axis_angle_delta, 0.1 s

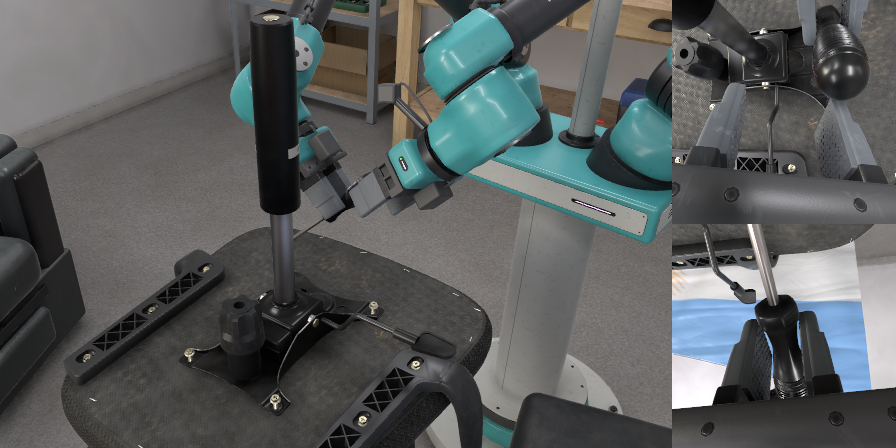R 700 -44 964, -5 70 -71, -99 -15 -8, 24. L 721 46 1013, 23 -65 -72, -94 5 -35, 54. Camera 1319 519 1450, -63 -57 -53, -67 74 0

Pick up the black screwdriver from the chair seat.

right position: 0.0 -0.1 0.0; rotation: -0.51 0.13 -0.85 0.2; gripper: 0.0
left position: -2.8 -2.4 0.3; rotation: -0.05 -0.36 -0.93 10.7; gripper: 5.4
